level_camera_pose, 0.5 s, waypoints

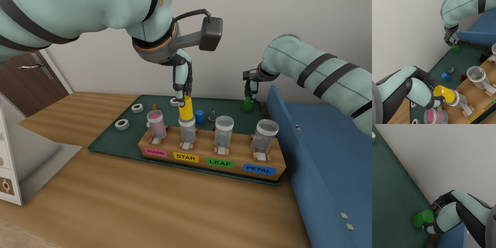R 223 278 467, 0 100 0, 6 0 100, 35, tips 12 15 104, 17 63 106, 3 63 105. L -17 145 263, 0 100 0, -24 0 -97, 24, tips 13 -20 104, 17 -57 106, 3 -56 105. Base. Head 14 21. Camera 1199, -5 64 77, 100 8 0
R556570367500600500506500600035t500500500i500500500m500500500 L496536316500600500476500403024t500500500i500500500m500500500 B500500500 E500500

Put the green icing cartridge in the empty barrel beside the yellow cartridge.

R556571367500600500506500600011t501515497i500488498m500492498 L496546316500600500477500403023t500501500 B500499500
